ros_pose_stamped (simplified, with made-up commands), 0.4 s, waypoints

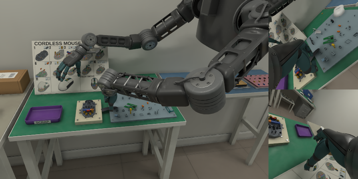R 717 -188 113, 23 -2 -97, 71 68 16, 96, tips 15 -12 123, 21 106 124, 4 106 125, -13 107 122. L 519 35 50, 8 0 -100, 14 99 1, 9, tips 17 -28 106, 18 -62 108, 6 -43 73, -10 -40 66. Base. Camera 581 784 587, -19 -84 -50, -98 19 5
right_pose: {position: {x: 0.7173, y: -0.1877, z: 0.1127}, orientation: {x: 0.396, y: 0.911, z: 0.038, w: 0.109}}
right_gripper: {position: 0.0960}
right_thumb: {thumb_x: 0.0150, thumb_y: -0.0121, thumb_z: 0.1231}
right_index: {index_x: 0.0211, index_y: 0.1057, index_z: 0.1242}
right_middle: {middle_x: 0.0040, middle_y: 0.1064, middle_z: 0.1253}
right_ring: {ring_x: -0.0125, ring_y: 0.1067, ring_z: 0.1216}
left_pose: {position: {x: 0.5190, y: 0.0346, z: 0.0499}, orientation: {x: 0.069, y: 0.997, z: 0.002, w: 0.039}}
left_gripper: {position: 0.0094}
left_thumb: {thumb_x: 0.0173, thumb_y: -0.0284, thumb_z: 0.1062}
left_index: {index_x: 0.0180, index_y: -0.0624, index_z: 0.1076}
left_middle: {middle_x: 0.0063, middle_y: -0.0431, middle_z: 0.0734}
left_ring: {ring_x: -0.0098, ring_y: -0.0402, ring_z: 0.0657}
base: {forward: 0.0000, left: 0.0000, turn_left: 0.000}

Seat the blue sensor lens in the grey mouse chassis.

right_pose: {position: {x: 0.7173, y: -0.1878, z: 0.1127}, orientation: {x: 0.396, y: 0.911, z: 0.038, w: 0.108}}
right_thumb: {thumb_x: 0.0149, thumb_y: -0.0120, thumb_z: 0.1231}
right_index: {index_x: 0.0211, index_y: 0.1056, index_z: 0.1243}
right_middle: {middle_x: 0.0039, middle_y: 0.1063, middle_z: 0.1253}
right_ring: {ring_x: -0.0126, ring_y: 0.1067, ring_z: 0.1216}
left_pose: {position: {x: 0.5063, y: 0.0371, z: 0.0226}, orientation: {x: 0.083, y: 0.997, z: 0.001, w: 0.002}}
left_gripper: {position: 0.0079}
left_thumb: {thumb_x: 0.0173, thumb_y: -0.0298, thumb_z: 0.1058}
left_index: {index_x: 0.0180, index_y: -0.0636, index_z: 0.1075}
left_middle: {middle_x: 0.0063, middle_y: -0.0434, middle_z: 0.0745}
left_ring: {ring_x: -0.0098, ring_y: -0.0402, ring_z: 0.0666}
